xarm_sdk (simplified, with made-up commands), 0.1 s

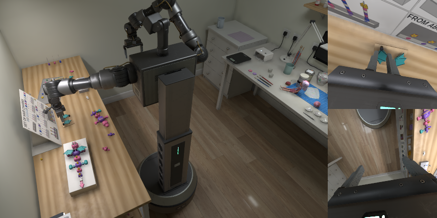R 455 34 417, 0 0 -100, 0 100 0, 110. L 415 652 61, 0 0 -100, 100 9 0, 24. Base. Camera -1025 539 1299, 66 -33 -68, -45 -89 0
right.set_servo_cartesian([454.9, 33.9, 417.2, -180.0, 0.0, 180.0])
right.set_gripper_position(850)
left.set_servo_cartesian([415.2, 651.6, 60.7, 179.8, -0.1, 95.2])
left.set_gripper_position(184)
base.move(0.0, 0.0, 0.0)

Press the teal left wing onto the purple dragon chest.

right.set_servo_cartesian([455.8, 34.3, 416.8, -180.0, 0.0, 180.0])
left.set_servo_cartesian([411.8, 655.9, 42.3, 179.8, -0.1, 95.7])
base.move(0.1, 0.0, 0.0)
